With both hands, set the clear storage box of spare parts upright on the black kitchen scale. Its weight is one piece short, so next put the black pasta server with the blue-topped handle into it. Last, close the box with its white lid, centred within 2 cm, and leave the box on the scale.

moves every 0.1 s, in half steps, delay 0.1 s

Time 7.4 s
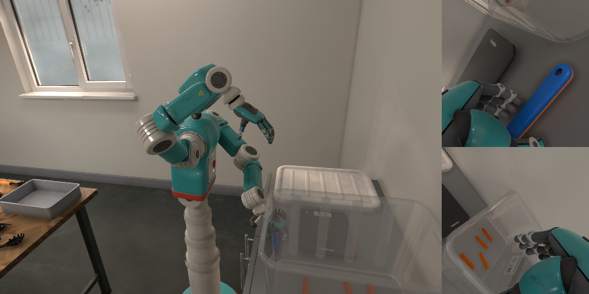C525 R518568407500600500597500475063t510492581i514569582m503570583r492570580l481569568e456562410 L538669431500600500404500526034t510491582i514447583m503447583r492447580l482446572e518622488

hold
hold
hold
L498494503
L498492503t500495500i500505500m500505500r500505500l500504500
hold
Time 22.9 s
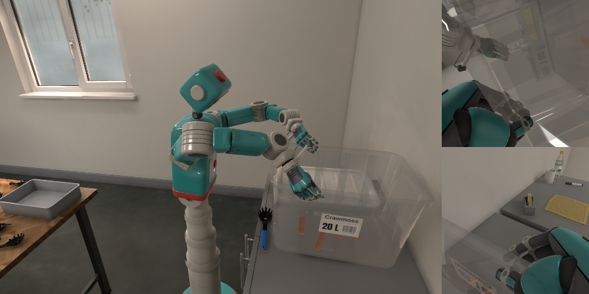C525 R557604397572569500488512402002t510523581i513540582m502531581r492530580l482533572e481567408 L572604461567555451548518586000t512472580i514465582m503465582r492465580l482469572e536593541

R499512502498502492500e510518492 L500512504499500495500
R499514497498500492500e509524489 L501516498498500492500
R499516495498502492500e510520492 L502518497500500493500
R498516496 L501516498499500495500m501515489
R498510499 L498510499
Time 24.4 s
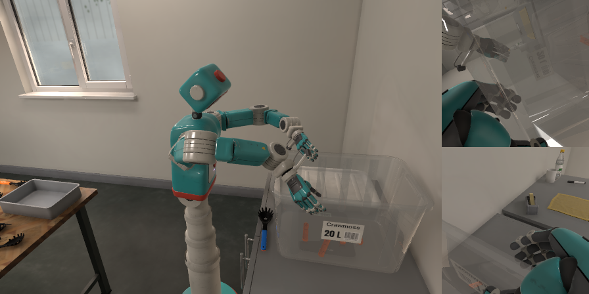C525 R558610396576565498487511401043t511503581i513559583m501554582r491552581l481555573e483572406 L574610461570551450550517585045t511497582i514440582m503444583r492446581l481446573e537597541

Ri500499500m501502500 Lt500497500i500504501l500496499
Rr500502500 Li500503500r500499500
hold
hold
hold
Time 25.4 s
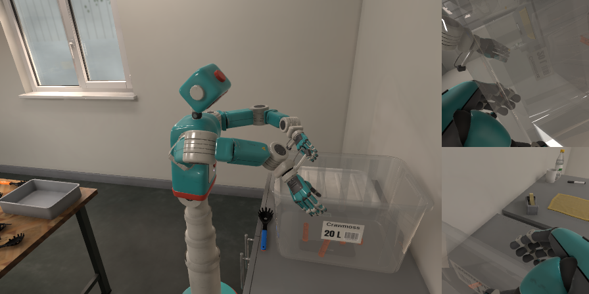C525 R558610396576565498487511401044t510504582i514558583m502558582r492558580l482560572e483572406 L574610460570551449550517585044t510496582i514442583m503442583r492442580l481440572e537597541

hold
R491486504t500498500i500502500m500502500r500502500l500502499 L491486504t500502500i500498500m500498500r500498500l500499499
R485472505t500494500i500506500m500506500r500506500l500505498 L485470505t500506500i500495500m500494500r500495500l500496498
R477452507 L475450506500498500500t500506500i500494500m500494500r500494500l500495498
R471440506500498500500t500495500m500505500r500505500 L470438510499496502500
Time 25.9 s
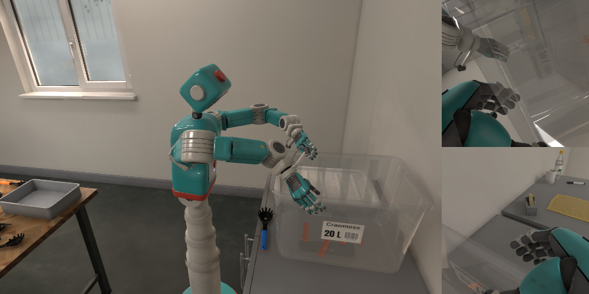C525 R556607396576565498487511401048t510502582i514560583m502560583r492560580l482561571e481571406 L573607461570551449550517585047t510498582i514440583m503440583r492440580l482440572e536595541

R465444500498490499500t500496500i500504500m500504500r500504500l500503499 L472442516499492506500t500504500i500495500m500496500r500496500l500495498
R464458494497482501500t500496500m500504500r500504500l500503499 L478456522497486510500t500503500r500497500l500497498
R466478486496474502500i500503500 L486472527495478516500m500497500
R466494482495468504500l500502499 L493486531495472520500t500501500r500498500
R466502479493464503500 L496492533494468522500t500501500r500499500e488482516
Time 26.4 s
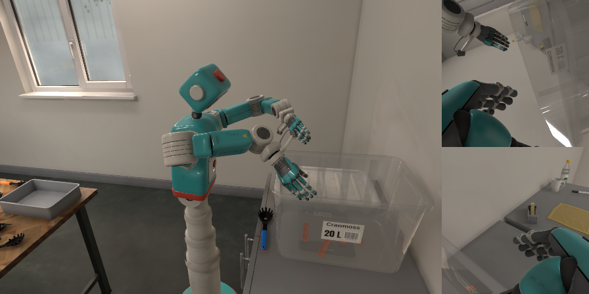C525 R548596396575566506499510400063t509494582i514567583m502567583r492568580l482566569e469572403 L567595465571555456539522590061t510504582i514433583m503434583r492434580l482435570e534587546

R465504477495464501500t500499500i500501500m500501500r500501500 L495494535494468522500
R465504477495464501500 L495492535494470522500
R466502479493464503500r500501500 L495494535493470524500l500497499
R467502480493462503500 L497494536493468524500
R467504480492462502500t500499500i500501500m500501500r500501500l500501499 L498492534494468522500i500499500m500499500r500499500
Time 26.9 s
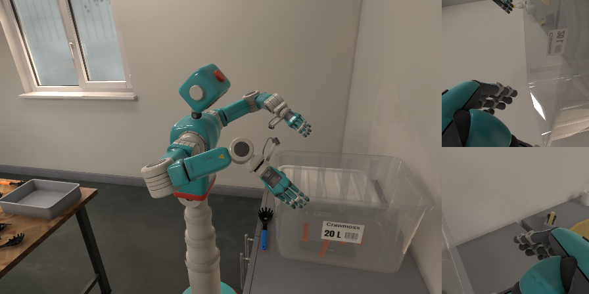C525 R540597390568568526531506405063t509493582i514568582m502568583r492569580l482568568e458588398 L567594474568568472507531595062t510505582i514433583m503433583r492433580l482435569e531585551

R466504479492464502500 L498492534494470522500t500501500
R465506484493464503500 L497494536494470522500
R466514494493462503500 L497494536494468522500
R466526505492462502500 L497492536494468522500
R466540517492462502500 L499492537495470523500
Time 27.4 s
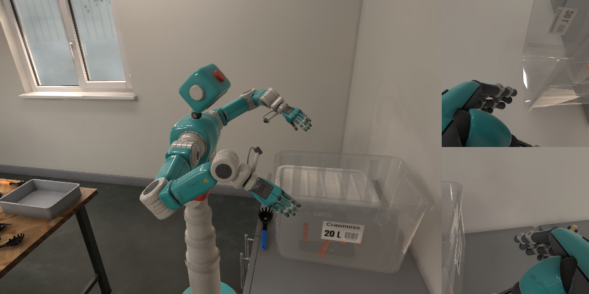C525 R531599386555571544561502421063t509492581i514569582m502569583r491570580l482567569e457602397 L567592483559580487474534590063t510506582i514432583m503432583r492432580l482433568e528583554

R466550529493462503500 L499492537494470522500m500499500
R467554536493464503500 L497494536494470522500
R467556539493464503500 L497494536495470520500r500499500l500499500
R467558539493462503500 L499494537495470520500
R467558539493462503500 L500492535494468522500t500501500i500499500
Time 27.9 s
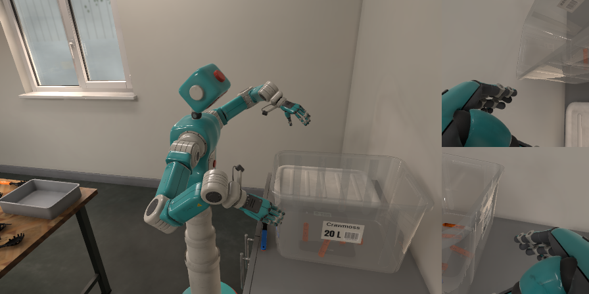C525 R523612393537575555584499446063t509492581i514569582m502569583r491570580l482567569e455618401 L566591492543590497443530577063t510506582i514432583m503431583r492432580l482432568e526581556

R468558537493464503500 L500492535494468522500
R472560539495468504500 L497494536494470522500m500499500
R480562541496474502500 L499494537494470522500
R489566542497482501500 L499494537494470522500r500499500
R499572544497490501500 L499494537495470523500e496488500
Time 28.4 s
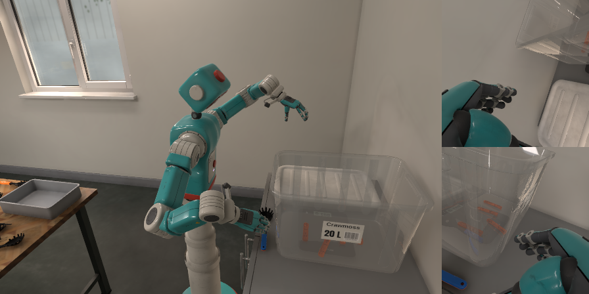C525 R515628403517578560596500473063t509492581i514569582m502569583r491570580l482567569e452628408 L566590501524597502419519556063t510507581i514431582m502431583r492431580l482433568e525580557

R506574544 L499494537495470523500t500501500e496488500
R507572542 L498494534495470520500e497490498
R507566539 L497496531496472519500
R505552531 L499496525496478514500
R502534520 L499496518497486510500
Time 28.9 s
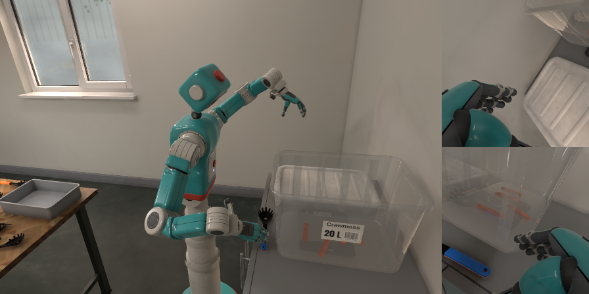C525 R517648413514579560597500478063t509492581i514569582m502569583r491570580l482567569e449637417 L566589510504600501405503531063t510508581i514431582m502431583r491430580l482433568e523577557

R501516510
hold
hold
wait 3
R498498499 L499500502
hold
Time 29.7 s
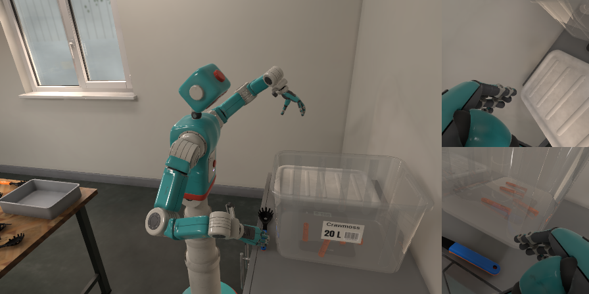C525 R518652416514579560597500478063t509492581i514569582m502569583r491570580l482567569e448639419 L566588512500600500403500525063t510508581i514431582m502431583r491430580l482433568e523577557

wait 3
Ri499500500m500489499r500495501l499501499
Ri497500500m501470490r500475497l501488503
Ri496500500m501464477r501459480l503468497
Rm502472469r502464467l504460480
Rm501487475r501481469l503472467
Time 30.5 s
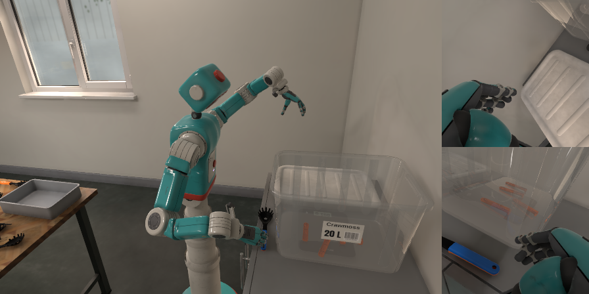C525 R518652416514579560597500477053t509493581i512569582m503542574r492546577l483554573e448639419 L566588512500600500403500525063t510508581i514431582m502431583r491430580l482433568e523577557

Rr500496482l501490473
Rr500499494l500500487
Rr500500498l500500498
R499502502t500501500i500499500r500500499l500500499
R502504504r500500499
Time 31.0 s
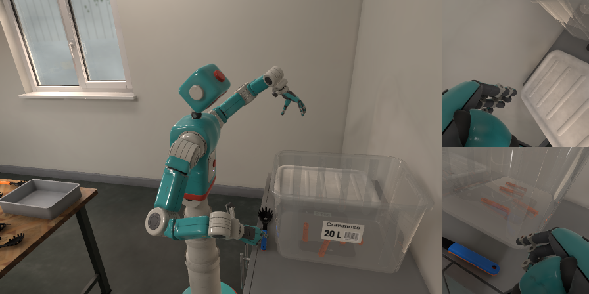C525 R518652416514579560597500477047t510492581i510569582m504529549r493526546l486525541e448639419 L566588512500600500403500525063t510508581i514431582m502431583r491430580l482433568e523577557

R508510507t500505501i500495501r500500498l500501498
R511516509t500509502i500492502
R513518513t501507501i500494501
R517522515t500505500i500495500
R517522515t500502500i500499500
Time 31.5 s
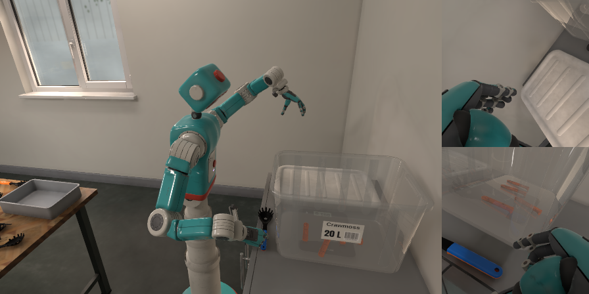C525 R520655417514579559597500477036t510500583i510562584m504529549r493526544l485526539e450640420 L566588512500600500403500525063t510508581i514431582m502431583r491430580l482433568e523577557

R517522515500498500500t500506500i500495500m500500499r500500499
R514524515t500503500i500497500m500499500r501500500
R512526519t500503500i500498500
R508528521t500504500i500497500r500500499
R504528521t500501499i500499499r499500500
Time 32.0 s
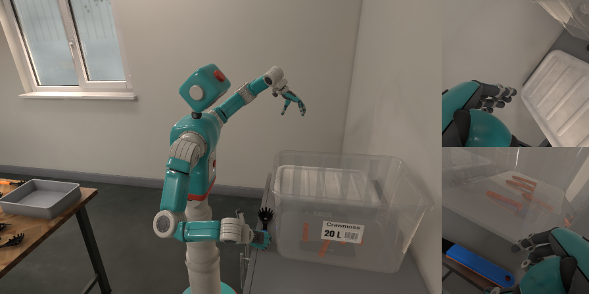C525 R525662422513579560598500478027t510505583i510557583m504528549r494526544l486526539e453642422 L566588512500600500403500525063t510508581i514431582m502431583r491430580l482433568e523577557

R502524520t500502499m500501500
R501518514t500502499i500498499r500500501
R499510509t500504500i500495500
Rt500510499i500489499m500500499r500500499l501500499
Rt500500501i500499500m500499500r501500500l501500500
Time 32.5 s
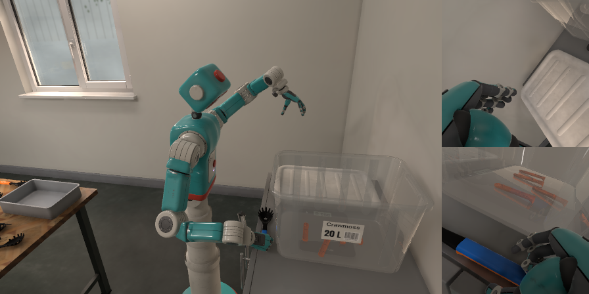C525 R526668426513579560598500478023t510509582i510554582m504529549r493526544l486526539e454644425 L566588512500600500403500525063t510508581i514431582m502431583r491430580l482433568e523577557

Rt500504500i500496500r501500500
Rt500503501i500497501m500500501r500500501
Ri500496500
Rt500505500i500496500r499500500
Rt500506500i500495500
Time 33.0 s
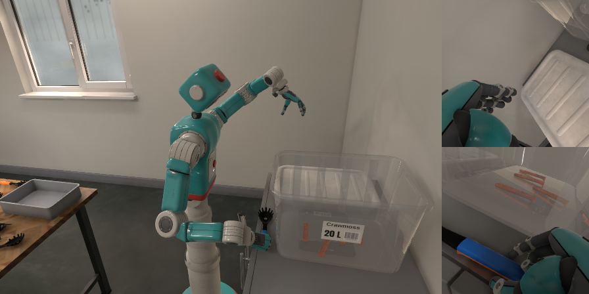C525 R526668426513579560598500478012t510515583i510546583m504528549r494526544l486526539e454644425 L566588512500600500403500525063t510508581i514431582m502431583r491430580l482433568e523577557

Rt500506499
Rt500506500i500495500
Rt500503499i500497499
Rt500508497i501491497m500500499r500500499
Rt501513495i502486495m500500498r500500498l500500498
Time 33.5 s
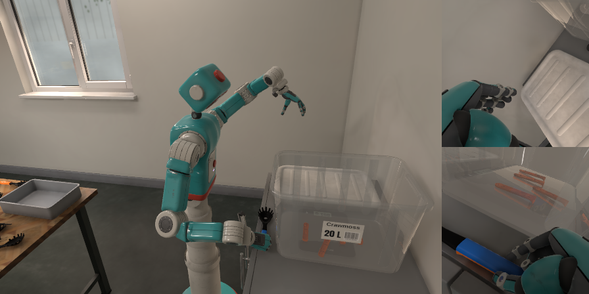C525 R526668426513579560598500478006t510520583i510543583m504529549r493526544l486526539e454644425 L566588512500600500403500525063t510508581i514431582m502431583r491430580l482433568e523577557

Rt501515495i502486495
Rm500500498r500500498
Rt500507498i501493498m500500498r500500498l500500498
Ri501494498m500500498 L498500499
Rm500500498r500500498
hold
R497498501
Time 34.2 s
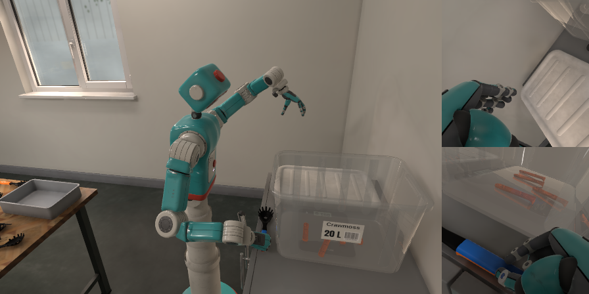C525 R526668426513579560598500478001t511523581i510539582m504529545r493526540l486526536e454644425 L567588512500600500403500525063t510508581i514431582m502431583r491430580l482433568e523577557

R495492501
R489480503t500507498i501493498m500500499r500501500l500501500
R484464504t500505498i501495498l500501499
R478448505t500503499i500497499m500500499r500501499
R473434507t499499502i499501502m500500505r500500504l501499504
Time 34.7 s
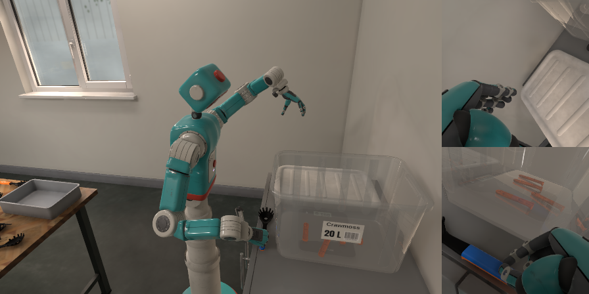C525 R524662426513579560598500478000t511528580i511535581m504529544r493527540l486527535e452644425 L567588512500600500403500525063t510508581i514431582m502431583r491430580l482433568e523577557

R473420507
R475410506499500502500t500500501i500499501
R481404505496500502500t500503500i500496499l500500501
R487406502496502502500t501506498i501493498
R496442500t501511496i502489496m500500498r500500498l500500499
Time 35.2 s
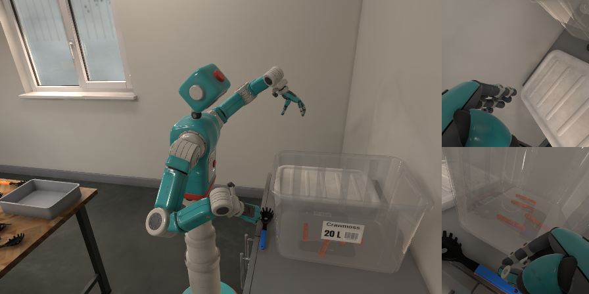C525 R518640428513580558598501478000t510527582i511535583m504529549r493527544l486526539e449638418 L566588512500600500403500525063t510508581i514431582m502431583r491430580l482433568e523577557

R498480499499500502500t501512495i502488495l500500498
Rt501505498i501495498
Rm500500498r500500498
R497502501t501502499i500497499
R499508497t501497500i500502500m499500500r500501500
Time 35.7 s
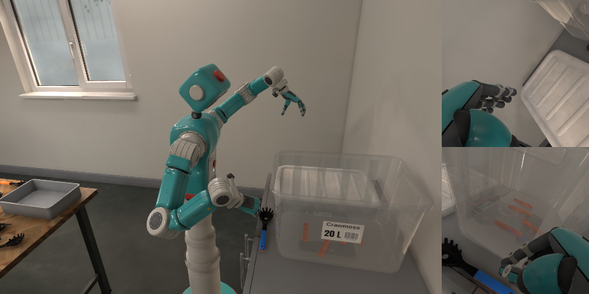C525 R518635427512581557597502478000t509528582i511534583m504529546r493527541l486526537e451635414 L566588512500600500403500525063t510508581i514431582m502431583r491430580l482433568e523577557

R501516494t500492500i499508500m500500502r500500501l500500501
R502528489501500498500t500485500i498515500m500500503r500500502
R503538488t500491500i498509500
R504544486501502498500t500490500i499509500l500500501
R505544484501502498500t500494500i499506500r500500501
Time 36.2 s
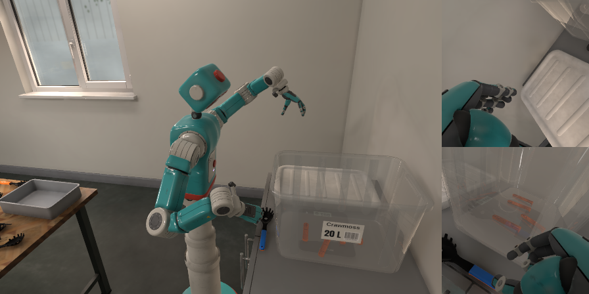C525 R519642425512580558597501478011t510516582i510546583m504529549r493527542l486526538e450637416 L566588512500600500403500525063t510508581i514431582m502431583r491430580l482433568e523577557

R505544484i500505500
R505544484501500498500t500496500i500504500
R505546484501502498500
R505544489503502499500
R508542495
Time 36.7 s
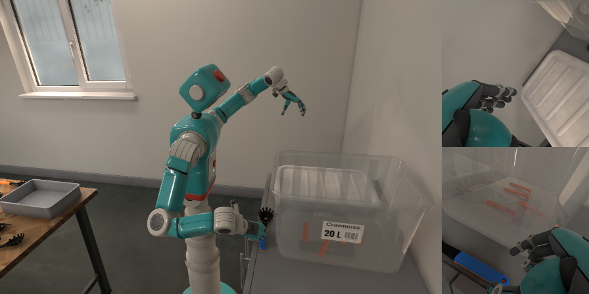C525 R521654421514579559597500476020t510510582i510552583m504529549r493527543l486526539e450640420 L567588512500600500403500525063t510508581i514431582m502431583r491430580l482433568e523577557

R510542506
R513540517
R513534522
R510530522
R505526519
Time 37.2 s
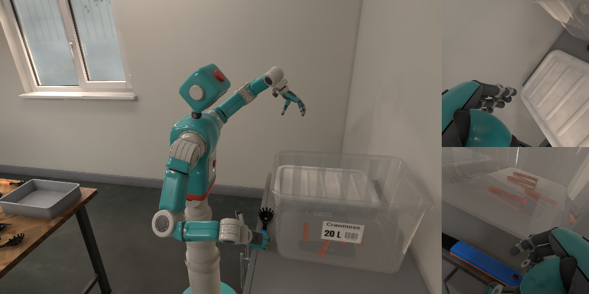C525 R525665424514579560597501476021t510510582i510552583m504529549r493527543l486526539e452643423 L567588512500600500403500525063t510508581i514431582m502431583r491430580l482433568e523577557

R502522513
R499516509
R500510504
R499506502
hold
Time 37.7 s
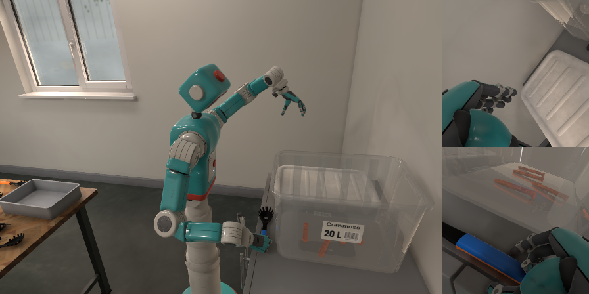C525 R525670426514579560597500476021t510510582i510552583m504529549r493527543l486526539e452644426 L566588512500600500403500525063t510508581i514431582m502431583r491430580l482433568e523577557

R497502501
hold
Ri499501500
hold
R497504501500500500500
R497508501
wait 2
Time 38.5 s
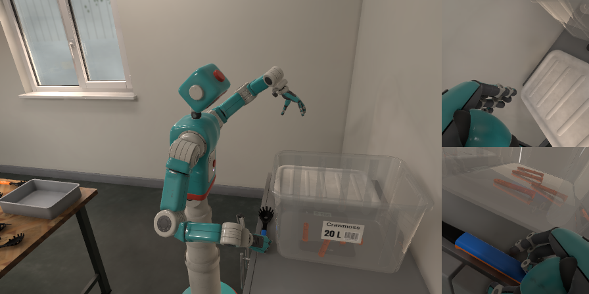C525 R525670426516579559597499476021t510509582i511552583m504529549r493527543l486526539e452645426 L566588512500600500403500525063t510508581i514431582m502431583r491430580l482433568e523577557

R499500502
R499494502t500505500i498496500
R497492501
Ri500495500
Rt500504500i500495500
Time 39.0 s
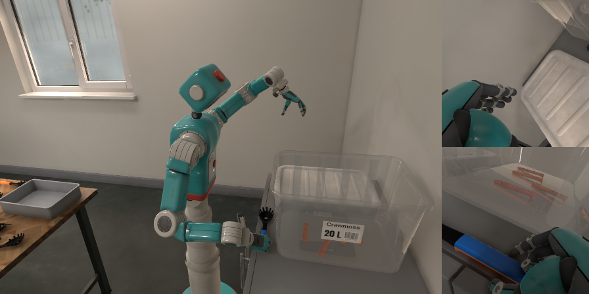C525 R526669426515579560597500476016t510513582i509549583m504529549r493527543l486526539e452644426 L567588512500600500403500525063t510508581i514431582m502431583r491430580l482433568e523577557

Rt500503500i500495500
Rt500503500i500495500
Rt500503500i500495500
Rt500503500i500495500
Rt500504500i501494500
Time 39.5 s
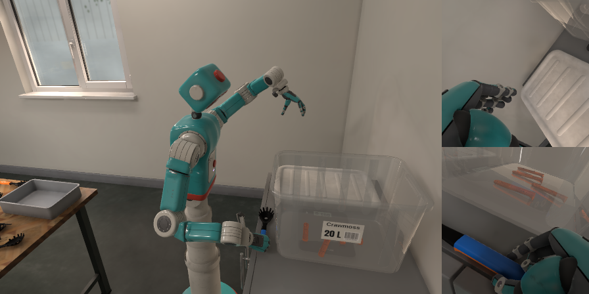C525 R525669426515579560597500476009t510517582i510543583m504529549r493527543l486526539e452644426 L567588512500600500403500525063t510508581i514431582m502431583r491430580l482433568e523577557

Rt500501500i500497499
Rt501507498i502492497m500500499
Rt501513496i502488495m500500498r500500498l501500498
Rt501515495i502487495
Rt502515495i502487495m500500498
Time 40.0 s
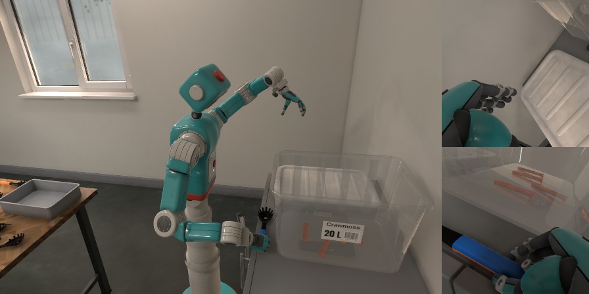C525 R525669426515579560597500476006t510518582i510540582m504529548r493527542l486526538e452644426 L567588512500600500403500525063t510508581i514431582m502431583r491430580l482433568e523577557

Rm500500498r500500498l500500498
Rm500500498
Ri502486495m500500498r500500498
hold
R496496502m500500498r500500498l500501499
